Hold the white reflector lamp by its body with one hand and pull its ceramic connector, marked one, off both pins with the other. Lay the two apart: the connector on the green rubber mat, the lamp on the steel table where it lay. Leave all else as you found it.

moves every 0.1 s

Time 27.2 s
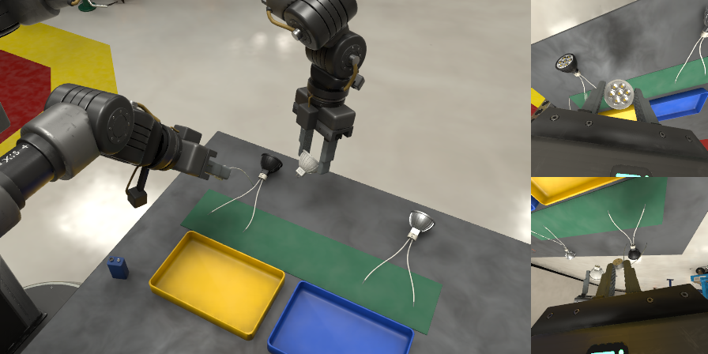C548 R481660394558574535427527563016e414602315 L523665405491598481553489416048e475583448

R511509503512522507500 L530513516498481495500
R509515501512521507500 L526520514499484496500
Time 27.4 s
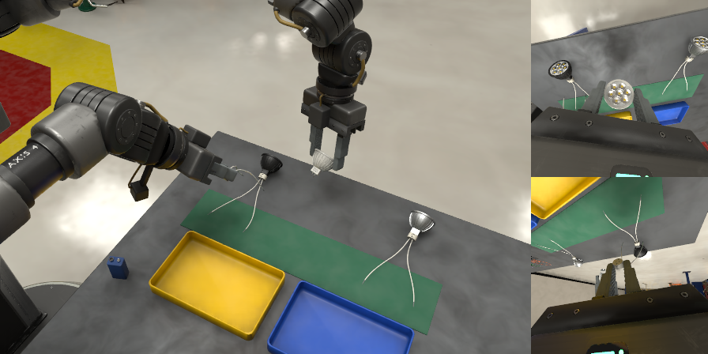C548 R483661395560574532437518576016e414605317 L529667408497598479564486425048e476586450

R503527498510518506500 L518528509499489497500
R498537495507514505500 L509533503500494498500
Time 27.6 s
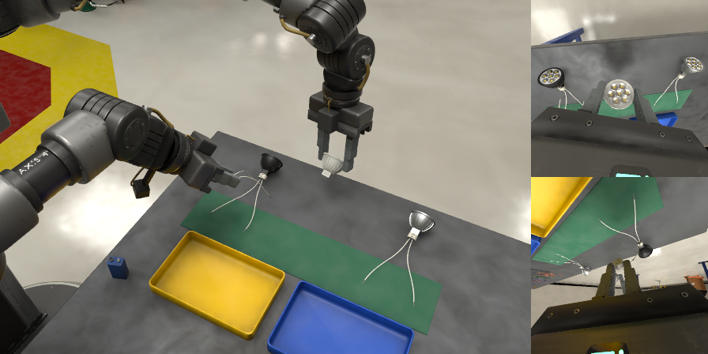C548 R484666395560574530448509585016e414610319 L533673410501598478570484431048e476591450

R492543493504507502500 L503533500
R489542493 L501529499
